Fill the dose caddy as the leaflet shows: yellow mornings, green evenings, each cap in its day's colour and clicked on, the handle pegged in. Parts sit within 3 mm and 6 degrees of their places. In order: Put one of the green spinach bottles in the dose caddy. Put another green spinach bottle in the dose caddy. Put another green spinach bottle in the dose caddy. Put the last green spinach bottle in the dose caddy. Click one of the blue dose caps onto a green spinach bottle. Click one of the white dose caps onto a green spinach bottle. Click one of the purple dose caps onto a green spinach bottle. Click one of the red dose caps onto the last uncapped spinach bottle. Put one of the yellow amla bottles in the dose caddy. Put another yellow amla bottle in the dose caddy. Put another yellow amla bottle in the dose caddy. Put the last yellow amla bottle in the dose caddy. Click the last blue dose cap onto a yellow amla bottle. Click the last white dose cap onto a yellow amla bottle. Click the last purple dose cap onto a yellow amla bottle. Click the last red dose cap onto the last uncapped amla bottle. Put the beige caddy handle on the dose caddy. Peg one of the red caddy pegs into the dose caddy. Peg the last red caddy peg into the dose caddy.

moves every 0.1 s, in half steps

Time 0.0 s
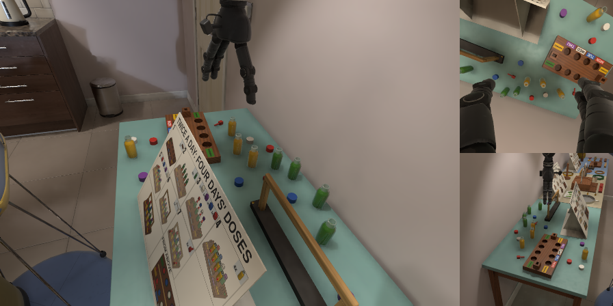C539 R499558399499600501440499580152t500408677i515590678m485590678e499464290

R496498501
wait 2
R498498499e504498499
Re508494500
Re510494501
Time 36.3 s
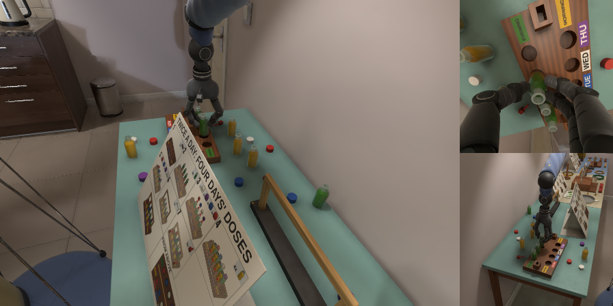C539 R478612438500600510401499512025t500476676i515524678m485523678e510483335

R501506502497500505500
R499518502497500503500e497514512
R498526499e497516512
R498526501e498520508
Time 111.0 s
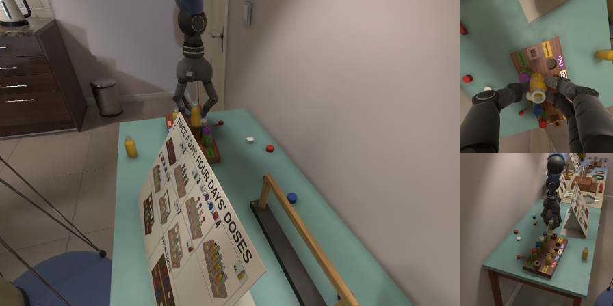C539 R471594424500600500401500512025t500475676i515524678m485522677e507459334

R424554540
R438560532
R455560523t500514495i500488496
R472548513
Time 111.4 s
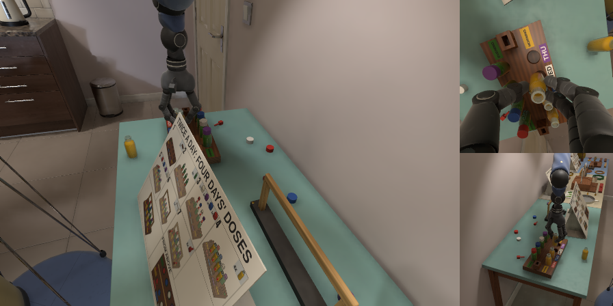C539 R457606431499600500401499512025t500476676i515524678m485522678e505468348

R486532505m500490496
R496516501
R496506501
hold
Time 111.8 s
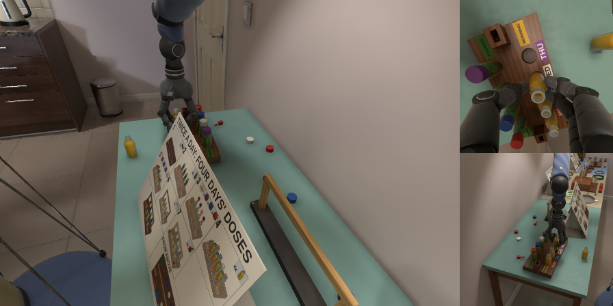C539 R456612432499600500401499512025t500476676i515524678m485522677e505473350

hold
hold
R499502502499500502500e500500500
R499508502499500504500
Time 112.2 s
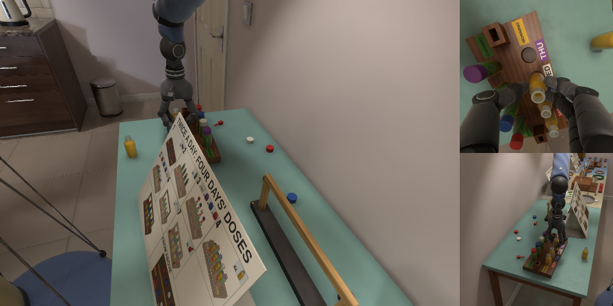C539 R456612432498600500401498512025t500476676i515524678m485522677e504473350

R499518502
R498526499
R498526501
R498522501
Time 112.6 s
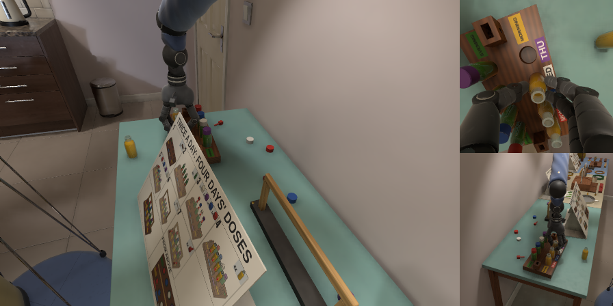C539 R456618432497600500401497512025t500476676i515524678m485522677e504476351

hold
hold
R498498499
hold
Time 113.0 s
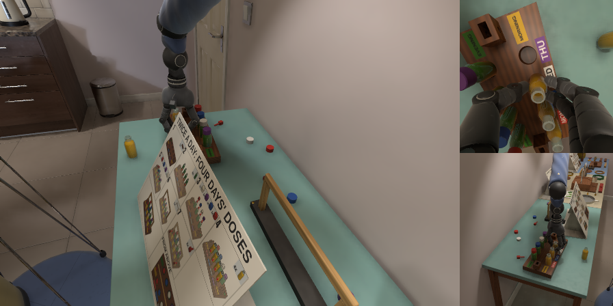C539 R456619432497600500401497512025t500476676i515524678m485522677e505478351

Rt500511496i500490497m500491498
R498496501t500504499i500497499m500497499
R498494501t500499500i500501500m500501500
Rt500498500i500502500m500502500
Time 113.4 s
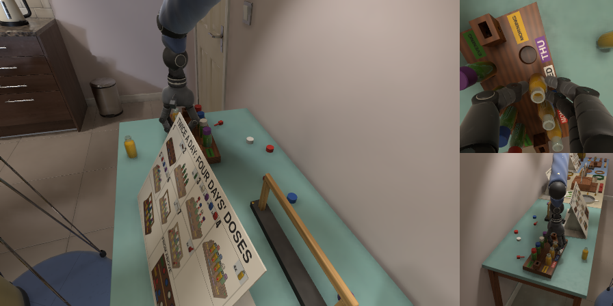C539 R456619432497600500401497512028t500474676i515525678m485524678e505478351

Rt500497500i500503500m500503500
Rt500496500i500504500m500504500
Rt500490500i500510500m500511500
Ri500508500
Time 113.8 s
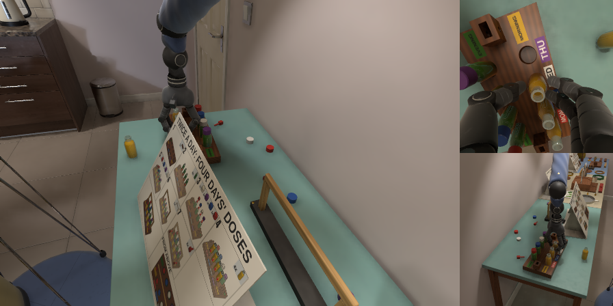C539 R456619432497600500401497512042t500467676i515532678m485531678e505477351

Ri500506500
hold
R496494499
R493482494
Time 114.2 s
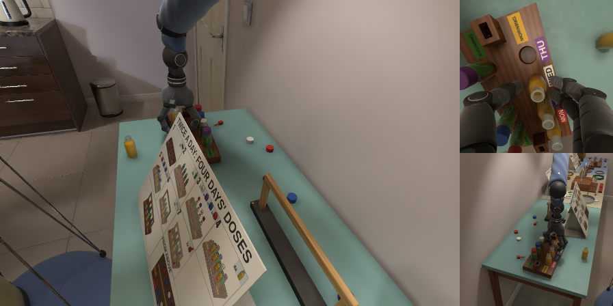C539 R456618432497600500401497512050t500463676i515536678m485535678e505477351

R487466486
R473450470
R453444457e504464478
R435448456e498466491
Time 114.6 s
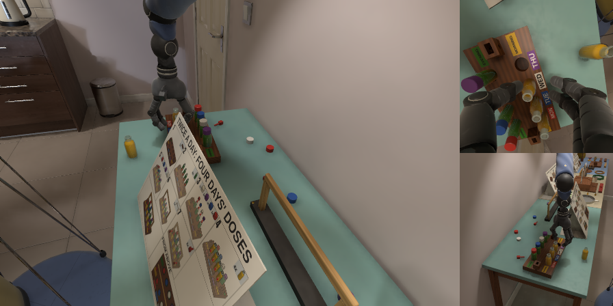C539 R449608425498600500401498512050t500463676i515536678m485535678e505471347

R422458459e495476505
R414464465499500498500e494482515
R411470469e489488528
R411482471e484496537
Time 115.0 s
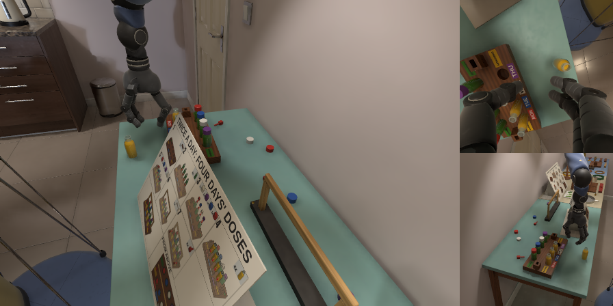C539 R431601417499600501401499512050t500463676i515536678m485535678e503466351

R414492472500500500500e481502541
R426508475
R445516480
R466518487498500499500
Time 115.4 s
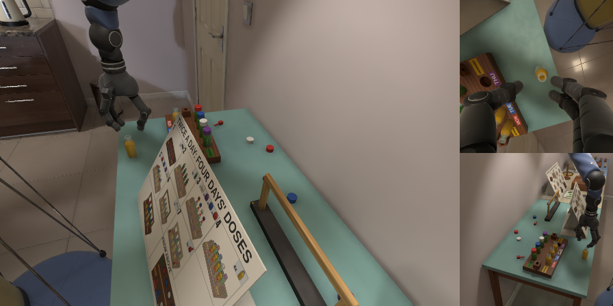C539 R417603412499600501401499512050t500463676i515536678m485535678e500468360

R481514493
R490506497
hold
hold
